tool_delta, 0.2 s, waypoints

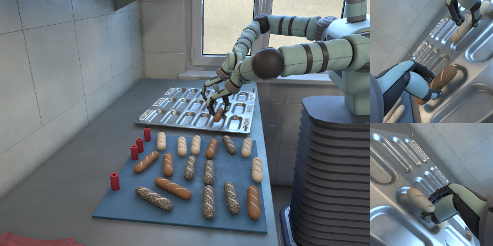R 112 462 1384, 0 100 0, -97 0 26, 26, tips 13 20 104, 18 59 106, 4 59 105. L 131 459 1199, 1 100 0, 96 -1 -26, 26, tips 13 -19 104, 18 -57 105, 3 -57 105. Base. Camera 1270, 0 39 92, 100 1 0

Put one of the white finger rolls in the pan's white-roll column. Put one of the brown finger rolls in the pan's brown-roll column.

R500500506500500500485t500502499i500498500m500499500 L500501506500500500485t500497499i500502499m500501500 B500500500
